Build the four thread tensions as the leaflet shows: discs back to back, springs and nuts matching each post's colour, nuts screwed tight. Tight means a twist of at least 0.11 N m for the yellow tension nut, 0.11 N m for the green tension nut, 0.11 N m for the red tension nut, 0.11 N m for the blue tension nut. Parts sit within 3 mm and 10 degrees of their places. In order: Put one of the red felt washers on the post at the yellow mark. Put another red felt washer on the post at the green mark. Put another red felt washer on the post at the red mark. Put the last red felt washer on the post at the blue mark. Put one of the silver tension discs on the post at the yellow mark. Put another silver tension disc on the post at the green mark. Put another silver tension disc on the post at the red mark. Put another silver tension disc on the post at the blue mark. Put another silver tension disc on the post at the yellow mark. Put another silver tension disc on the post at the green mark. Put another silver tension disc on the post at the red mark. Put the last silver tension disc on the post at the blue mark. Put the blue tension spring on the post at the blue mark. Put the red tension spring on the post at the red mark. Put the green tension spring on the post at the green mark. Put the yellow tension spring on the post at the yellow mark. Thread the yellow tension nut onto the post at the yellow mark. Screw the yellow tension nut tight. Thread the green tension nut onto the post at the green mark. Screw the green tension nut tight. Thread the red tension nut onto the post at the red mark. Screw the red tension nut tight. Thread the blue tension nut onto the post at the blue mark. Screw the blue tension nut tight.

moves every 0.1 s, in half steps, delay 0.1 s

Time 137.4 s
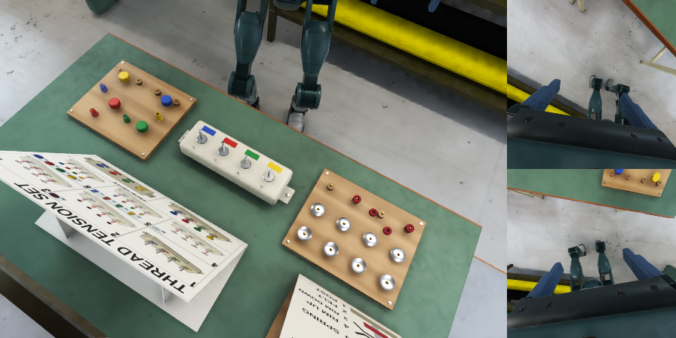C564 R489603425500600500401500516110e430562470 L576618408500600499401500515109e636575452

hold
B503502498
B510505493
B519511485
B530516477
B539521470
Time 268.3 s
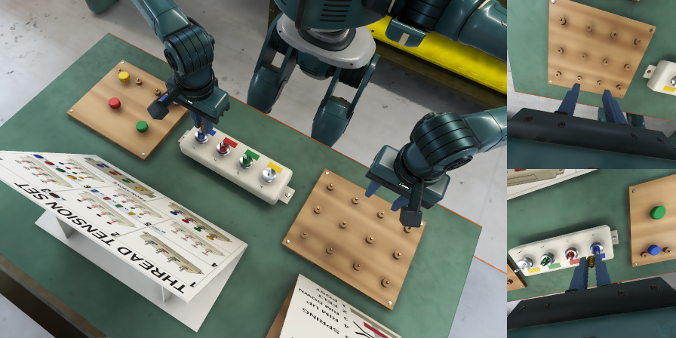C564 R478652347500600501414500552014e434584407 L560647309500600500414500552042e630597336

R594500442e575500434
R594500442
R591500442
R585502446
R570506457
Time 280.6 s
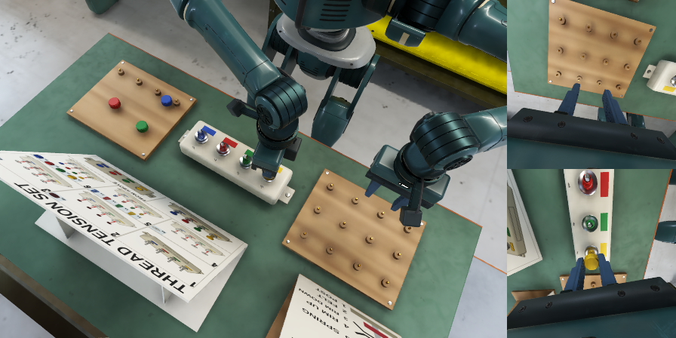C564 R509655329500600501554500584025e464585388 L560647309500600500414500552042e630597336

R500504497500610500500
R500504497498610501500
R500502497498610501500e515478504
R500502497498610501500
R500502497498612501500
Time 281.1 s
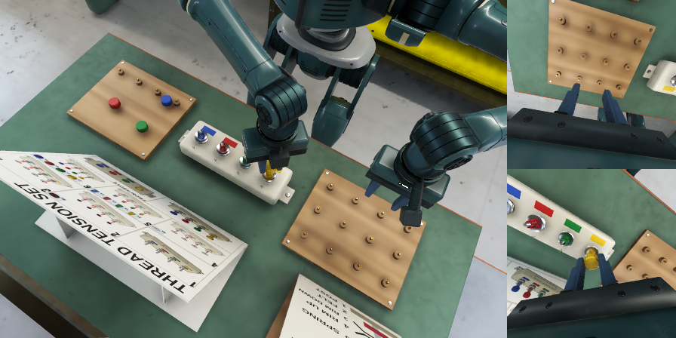C564 R509655329500600501600500501025e467581388 L560647309500600500414500552042e630597336

R500502497498612501500
R500502497500612500500
R500502497500610500500e510492500
R500502497498612501500e500500500
R500502497500610500500
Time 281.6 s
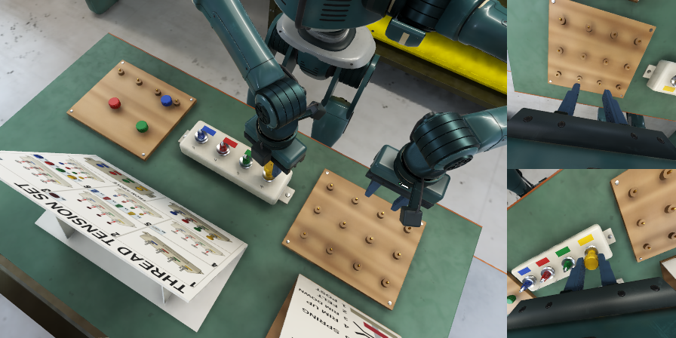C564 R509655329500600500555500417025e469578389 L560647309500600500414500552042e630596336

R500502497500610500500e500502500
R500502497500610500500
R500502497500610500500
R500502497500604500500
R500502497500568500500
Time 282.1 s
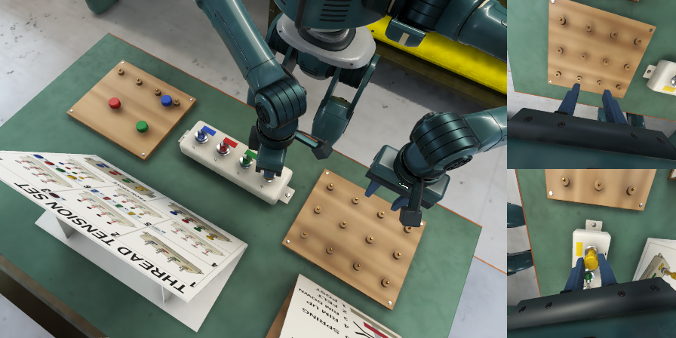C564 R509655329500600500470500405025e471577389 L560647309500600500414500552042e630597336

R500502497500526500500
hold
hold
R500502500500500500510
R500500500500494500508
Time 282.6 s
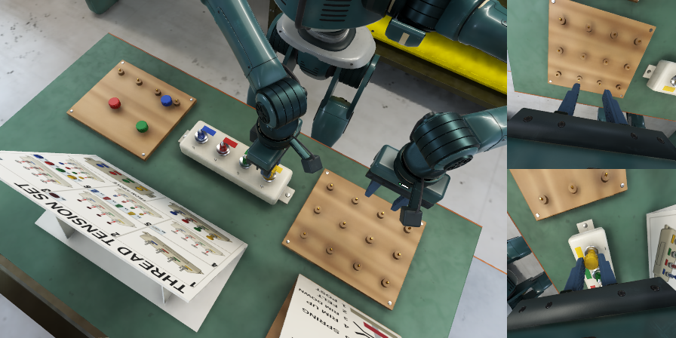C564 R509655329500600500443500418025e473575390 L560647309500600500414500552042e630597336

R500500500500454500500
R500500500500412500500
R500500500500390500500
R500500500500386500500
R500500500500386500500
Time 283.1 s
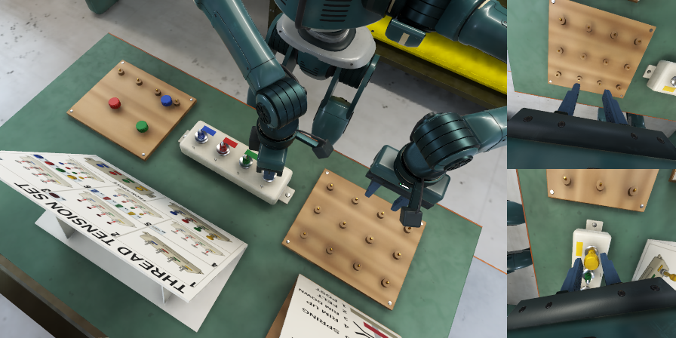C564 R509655329500600500502500400033e469579389 L560647309500600500414500552042e630597336

R500502500500386500500
R499500498500386500500
R500500500500386500500
R498500501500384500500
R500502500500384500500
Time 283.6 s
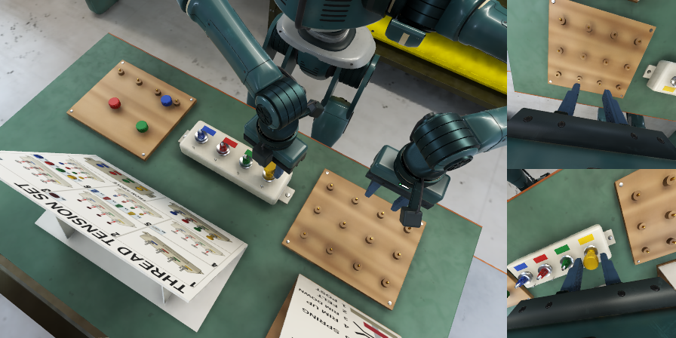C564 R509655329500600500587500451033e464585388 L560647309500600500414500552042e630597336

R500502500500386500500
R500500500500386500500
R500500500500386500500
R500500500500386500500
R500502500500386500500
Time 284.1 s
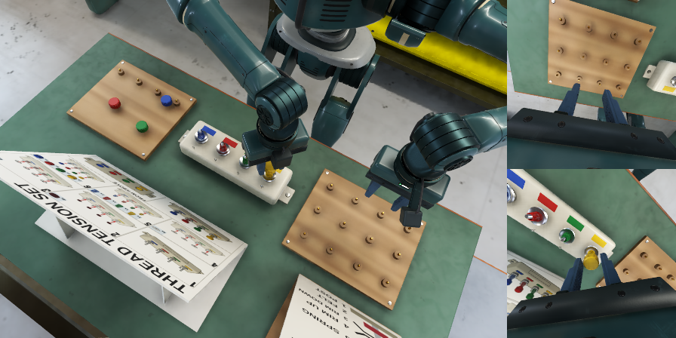C564 R509655329500600500586500551033e462590387 L560647309500600500414500552042e630597336

R500500500500384500500
R500500500500384500500
R500500500500386500500
R500500500500386500500e497506500
R500502500500386500500
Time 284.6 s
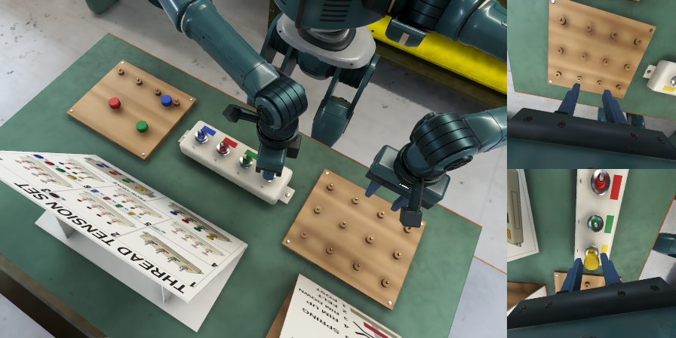C564 R509655329500600500510500600033e461593387 L560647309500600500414500552042e630597336

R500500500500386500500
R500500500500386500500
R500500500500386500500
R500502500501386502500
R500500500501386502500
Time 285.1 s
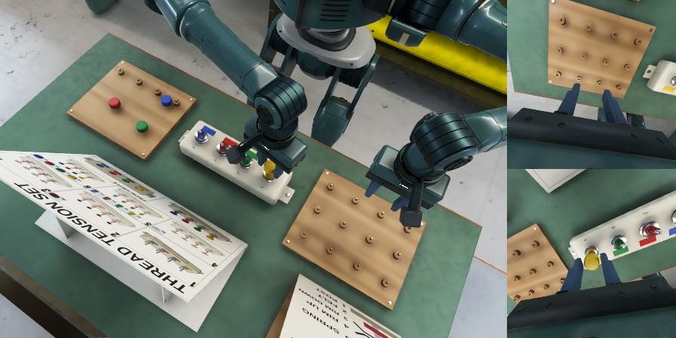C564 R509655329500600499414500550033e460596386 L560647309500600500414500552042e630596336

R500500500500386500500
R500500500502386499500
R500500500502394499487
R500500500500434500500
R500500500500486500500
